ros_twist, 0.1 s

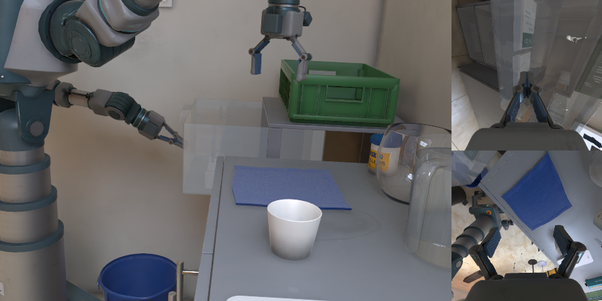R 314 -464 364, 0 0 -100, 0 -100 0, 96. L 499 -50 95, 55 -67 -50, 33 -39 86, 0. Base. Camera -548 -947 499, 78 55 -29, 59 -81 5

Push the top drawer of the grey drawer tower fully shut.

right_twist: {linear: {x: 0.000, y: 0.000, z: 0.000}, angular: {x: 0.00, y: 0.00, z: 0.00}}
right_gripper: {position: 0.096}
left_twist: {linear: {x: 0.103, y: -0.153, z: -0.003}, angular: {x: 0.00, y: 0.00, z: 0.00}}
left_gripper: {position: 0.000}
cmd_vel: {linear: {x: 0.000, y: 0.000}, angular: {z: 0.00}}
